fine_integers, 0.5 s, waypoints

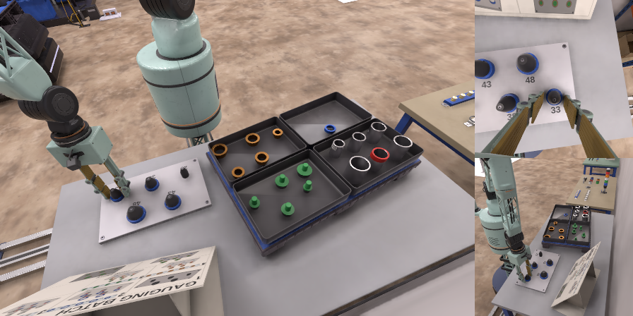R -335 -383 41, -3 -10 -99, -97 26 0, 56. Base. Camera -26 -916 666, 16 62 -77, 94 -33 -7
-33463,-38332,4144,18613,-24228,1028,5580,0,0,0

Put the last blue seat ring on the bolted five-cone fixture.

-33455,-38321,16508,18603,-24244,1015,5581,7,-9,1
